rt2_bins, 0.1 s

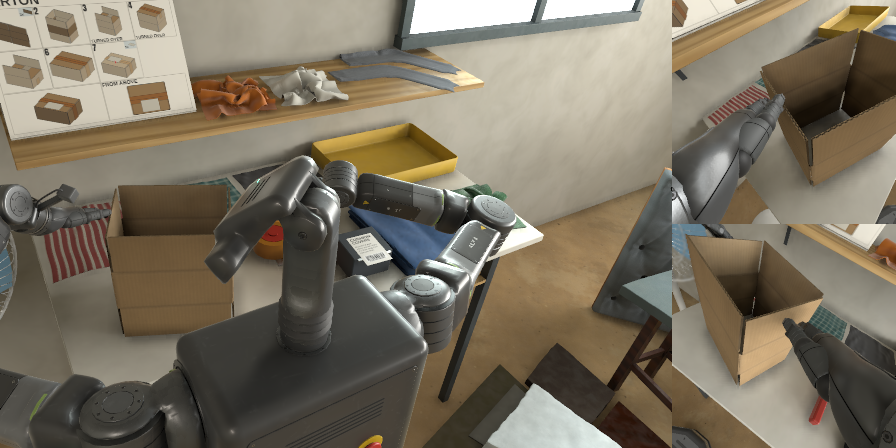R 424 -178 1035, -8 29 -95, 98 22 -2, 29, tips 56 104 75, 27 143 97, 4 153 102, -18 145 97, -39 120 88. L 553 158 1038, -23 -34 -91, -88 47 5, 30, tips 55 -104 74, 27 -143 97, 4 -154 102, -18 -145 98, -40 -123 85. Base. Camera -401 267 1805, 65 -47 -60, -52 -85 10

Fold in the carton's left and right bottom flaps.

0 129 131 130 127 129 130 176 128 128 128 128 128 128 128 128 128 128 128 128 128 128 128 127 126 130 129 129 126 177 128 128 128 128 128 128 128 128 128 128 128 128 128 128 128 128 128 128
